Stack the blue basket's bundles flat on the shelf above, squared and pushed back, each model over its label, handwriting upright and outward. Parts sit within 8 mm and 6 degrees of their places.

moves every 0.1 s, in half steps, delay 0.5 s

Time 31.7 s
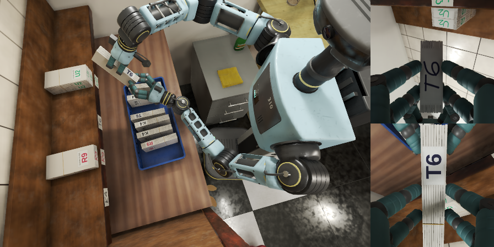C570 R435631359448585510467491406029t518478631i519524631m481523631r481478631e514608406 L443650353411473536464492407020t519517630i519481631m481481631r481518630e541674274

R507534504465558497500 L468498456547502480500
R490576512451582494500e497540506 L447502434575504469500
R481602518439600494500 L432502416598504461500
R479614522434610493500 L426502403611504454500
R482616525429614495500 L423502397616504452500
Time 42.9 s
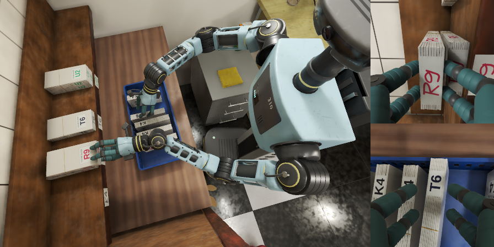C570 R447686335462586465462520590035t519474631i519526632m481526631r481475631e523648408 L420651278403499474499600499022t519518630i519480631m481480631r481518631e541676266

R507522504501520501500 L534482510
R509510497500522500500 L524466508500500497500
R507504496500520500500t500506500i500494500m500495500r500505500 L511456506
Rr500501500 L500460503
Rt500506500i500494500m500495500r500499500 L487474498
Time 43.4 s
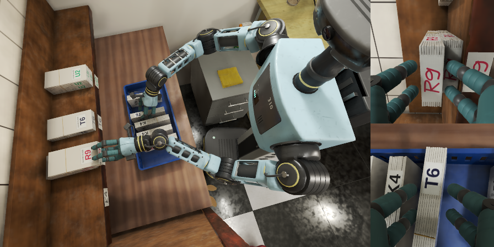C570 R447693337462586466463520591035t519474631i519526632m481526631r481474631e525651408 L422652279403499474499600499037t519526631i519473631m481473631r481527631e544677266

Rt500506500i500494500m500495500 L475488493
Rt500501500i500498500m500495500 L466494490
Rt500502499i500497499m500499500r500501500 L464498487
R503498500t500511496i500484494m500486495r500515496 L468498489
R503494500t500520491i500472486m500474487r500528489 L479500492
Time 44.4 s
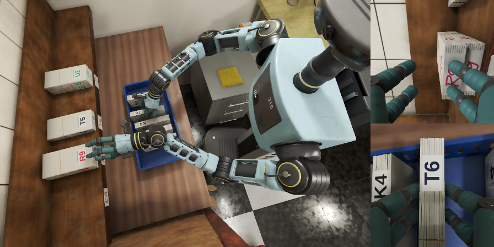C570 R448696338458586471475519595022t519481631i519519631m481518631r481479630e525652408 L419645278403500474500600499038t519527631i519473631m481473631r481527631e538673267

R511382503508486503500 L615504565451502515500
R519402509517468509500 L617514582431504520500e573534464
R532422520532440517500 L620522593416506524500e567526449
R543430528544416524500 L621526600407506526500
R553432533553396530500 L622528605404508529500
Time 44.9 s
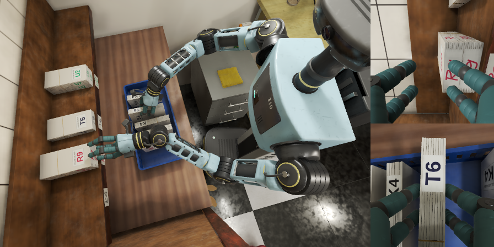C570 R448684337457586471475519595020t519482630i519519631m481517630r481481630e523647409 L425644281403498475499600496038t519527631i519473631m481473631r481527631e544677266

R558432536558386533500 L622528605404508529500
R560430537561382533500 L622528605403508528500
R561430536561380533500 L624528603403508528500
R560430537561380533500 L622528602401508529500
R561430536561380533500 L622526602401508529500
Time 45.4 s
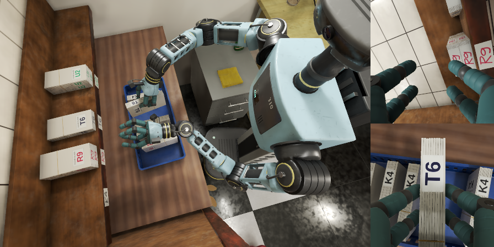C570 R453666341458587472444499583020t519482630i519519631m481517630r481481630e522638415 L448647298404475484486585449038t519527631i519473631m481473631r481527631e558682258

R562430538562380535500e530448543 L622526602401508529500
R562430538562382535500 L618524600404508529500
R560432537561384533500 L606520596411508528500
R557436535558390530500 L586512587424508524500
R546448528549408526500 L548502570444506516500
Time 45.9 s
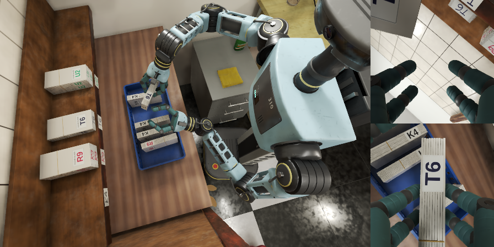C570 R464653348458587475409460511020t519482630i519518631m481517630r481481630e527629424 L472652319410457513472533410038t519527631i519473631m481473631r481527631e565683249

R535460520536430518500 L515494551466504510500
R521476511522458512500 L495490530
L492492515
R506494500 L496496504
hold
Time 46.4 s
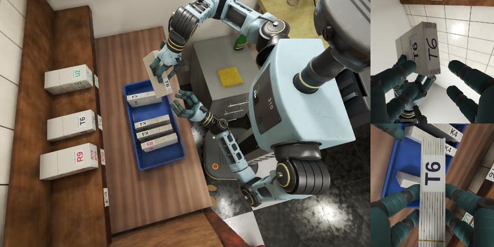C570 R476640356456587477445454430020t519482630i519519631m481517630r481481630e533621431 L492656339419460543467471410038t519527631i519473631m481473631r481527631e571684248

hold
hold
R501498499
hold
hold
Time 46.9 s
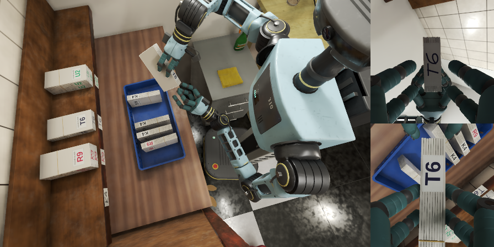C570 R479636358456587478467461414020t519482630i519519631m481517630r481481630e535619433 L492655345421462548467461414038t519527631i519473631m481473631r481527631e571685251

L491492505
L478484515501502499500t500494500i500505500m500505500r500495500
L459474527501504499500
L446468533502506496500t500494500i500505500m500505500r500495500
L455472528500504497500t500494500i500505500m500505500r500495500
R503496497 L472480517t500494500i500505500m500505500r500495500
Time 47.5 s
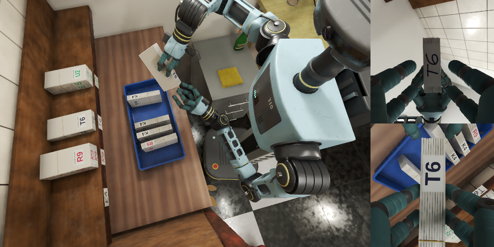C570 R479636359456587478467461414020t519482630i519519631m481517630r481481630e535619433 L492655345421462548467461414038t519527631i519473631m481473631r481527631e571685251

L490488507t499500500i500502500m500502500r500495500
R506496495t500518493i500472486m500474487r500523490 Lt500498500r500499500
R506496495t500506498i500490497m500491497r500508498 L497490500t500489496i500515495m500515495r500486495
Rt500499500i500501500m500501500r500499500 Lt500480491i500528487m500528487r500473487
R504496496t500497500i500503500m500503500r500497500 L499490501t500475487i500536480m500535480r500465480
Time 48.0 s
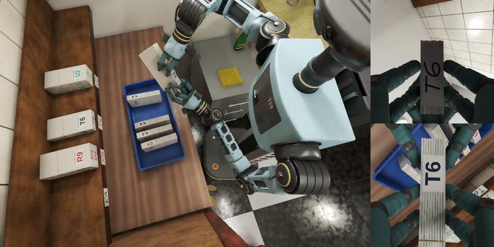C570 R478636359456587478467461414020t518482630i519519631m481517630r481481630e535619433 L483650350421463550464462415024t519519632i519479631m481480631r481520631e566685259

R506496495t500496500i500505500m500504500r500495500 Lt500476488m500535481r500467482
R513486496 L501490499
R523474498t500498500i500504500m500503500r500498500
R540450501t500498500m500503500r500500501
R555434503t500498500r500500501 L502496496503500500500
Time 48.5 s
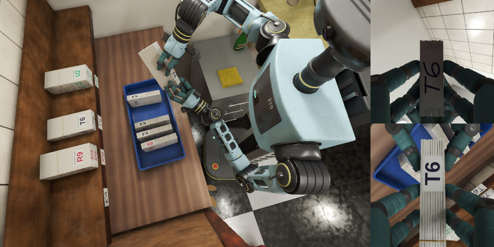C570 R479635359455587478467461414025t518480631i519521632m481520631r481479630e534619433 L483649351421464550464462415020t519517630i519480631m481481631r481518630e566685260

R549442503496506498500m500502500 L490496493509500497500
R530468502492514497500r500499500 L475496485519502491500
R494512503476538492500r500499500 L439496467545504478500
R463552502462564489500 L403494451568506464500
R439584502447588484500e521534511 L371492435589506455500
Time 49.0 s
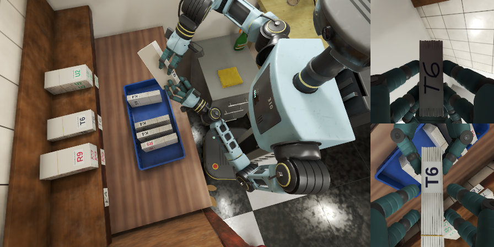C570 R483629359456587478467461414034t518476631i519526631m481524631r481476630e535617433 L483648351421464550464462415020t519517630i519480631m481481631r481518630e566685261

R423602503438602484500e518538508 L354490426601506447500
R419612504434610482500 L349488420608508443500
R418614503431614482500 L347488418611508443500
R418616503431616482500 L344488418612508442500
R416616501430616483500 L344488418612508442500e426464541
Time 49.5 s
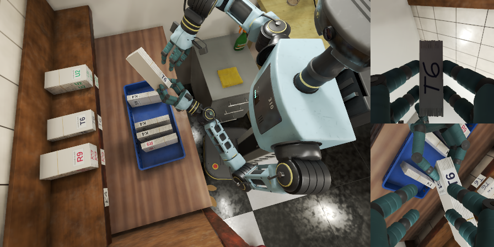C570 R482631360454585476443450435035t518475631i519526631m481525631r481475631e537618434 L469648344416463540458496409020t519517630i519480631m481481631r481518630e559683262

R416618501431616482500 L344490418611508443500e415454530
R416616501430616483500 L351490420607508444500e407446518
R416614501431616482500 L372496430594506451500t499478490e419446513
R419612501433614483500 L403500446576506459500
R431598502441600487500 L440502465551504472500
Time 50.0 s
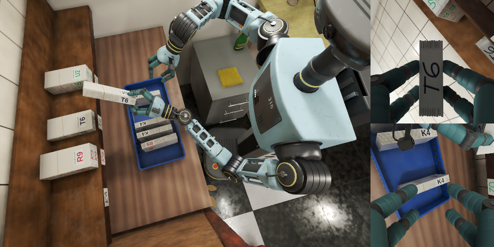C570 R465653360446581476416449518035t518475631i519526631m481525631r481475631e537628434 L438646328405475521467572438020t519517630i519480631m481481631r481518630e548678270

R445582499452582490500 L470502479527502485500
R465552500469554493500
R482528501483532497500
hold
hold
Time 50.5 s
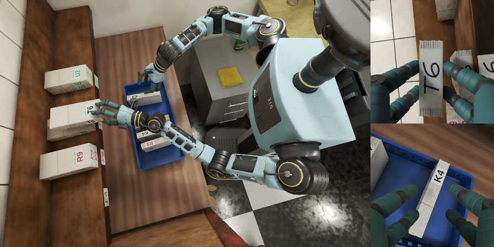C570 R448675361441579483455485588035t518475631i519526631m481525631r481475631e533641425 L413646316401495516494600494020t519517630i519480631m481481631r481518630e533669272

R500500497
hold
hold
hold
R503506497 L503504497
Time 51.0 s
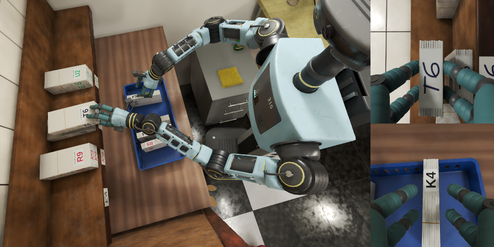C570 R443682361440579487478500598035t518475631i519526631m481525631r481475631e532646421 L412647315401497516497600499020t519517630i519480631m481481631r481518630e532668272

R503516497 L504510496
R504540496 L504522493501502499500
R504560496499498501500 L506528492t500483493i500528486m500527487r500475488
R504566496 L506524492501502499500t500494498i500510497m500510497r500491497
R503558497t500504500i500494499m500496500r500504500e504516493 L506514495t500501500i500499500m500499500r500501500
R503538497500500500500 Lt500503500i500497500m500497500r500503500
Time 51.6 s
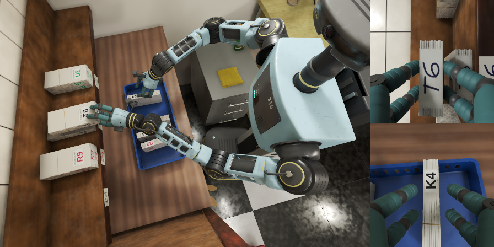C570 R443683361440579487478500598035t518475631i519526631m481525631r481475631e532647421 L412647315401497516497600499020t519517630i519480631m481481631r481518630e532668272

Rt500504500m500496500r500504500 L504500499t500504500i500495500m500495500r500505500
R501506499t500504500i500495500m500496500r500504500 Lt500508500i500493500m500493500r500507500
Rt500504500i500501500m500496500r500504500 Lt500508500i500496500m500495500r500507500
Rt500499500m500496500r500504500 Lt500505500r500504500
Rt500504499i500492498m500493498r500506498 Lt500501500
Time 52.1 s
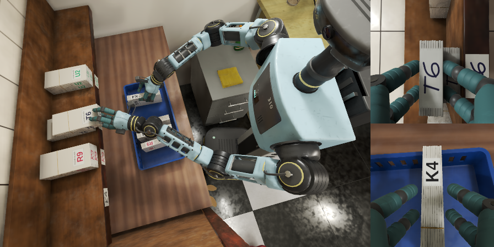C570 R443694361440579486478500598030t518477631i519524631m481524631r481476631e533650420 L412652314401498517498600499024t519519631i519479631m481479631r481520630e534670272

Rt500514495i500478492m500479492r500519492
Rt500522490i500467484m500468483r500531484
Rt500523489i500466482m500466482r500534482
L504498499
Rm500467482 L518498502
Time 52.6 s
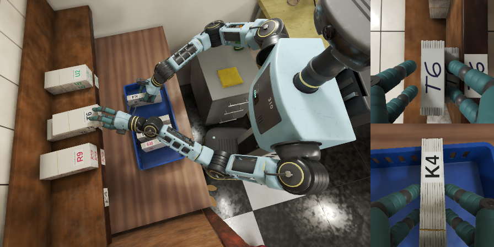C570 R443696361440579486478500598026t518479631i519522631m481520631r481480631e533650420 L412652314401498517498600499038t519528631i519473631m481473631r481527631e534670272

L534498507
L551498510
L555494515
R503496500 L542478524501500499500
R501488499 L522462532502498496500
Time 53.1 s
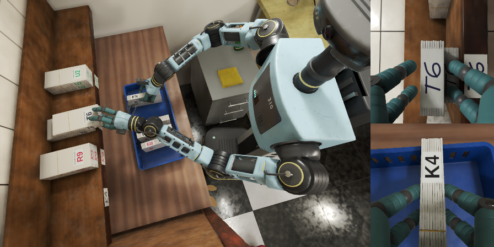C570 R443696361440579486478500598020t518482630i519518630m481518631r481482630e533650419 L412652314401498517498600499038t519527631i519473631m481473631r481527631e534670272

R501460499 L502456531
R501426499 L492462524
R501390499 L483476511
R504372496e480458508 L473486498
R506384497501496501500e481458509 L462494489
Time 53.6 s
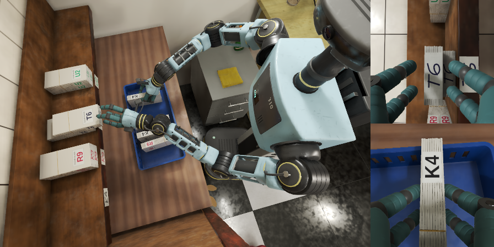C570 R443696361440579486478500598020t518482630i519519630m481518631r481482630e533650420 L421650317401498517498600500038t519527631i519473631m481473631r481527631e539673273

R510410502506490503500 L455496484
R519428512511476506500 L455498484r500500501
R529432519521462511500 L461498487
R542428527528448515500 L473498489
R547424530532440517500 L489498494
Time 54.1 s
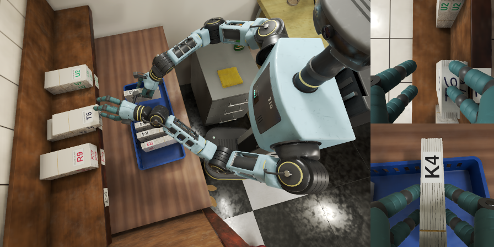C570 R443679361440579486478500598020t518482630i519519630m481518631r481482630e531644421 L417645321401500516500600500038t519527631i519473631m481473631r481528631e534669276

R550420530533434518500 L514496500r500499500
R549420529535432520500 L537492507
R547422527536432518500 L569490518493498507500
R547422524535432520500 L595486526482496516500e557544499
R547422521535432520500 L611488534464490531500e560544488
